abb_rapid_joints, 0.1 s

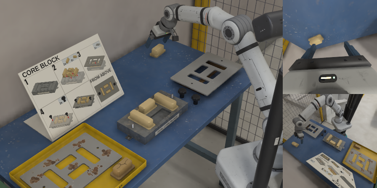R joints -20 38 69 3 46 1, 759 257 137, 43 20 -88, -31 95 6, 96. Torso joints 357. Base. Camera -893 849 1124, 77 -24 -59, -30 -95 -1
MoveAbsJ [-19.5,37.6,68.5,3.3,45.9,0.7], vmax, fine, tool0;
g_MoveTo 96.1;
Set_torso [357.0];
Set_base [0.0,0.0,0.0];

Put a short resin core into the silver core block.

MoveAbsJ [-14.8,43.0,61.8,13.0,44.4,-17.3], vmax, fine, tool0;
Set_base [-0.1,0.0,0.0];
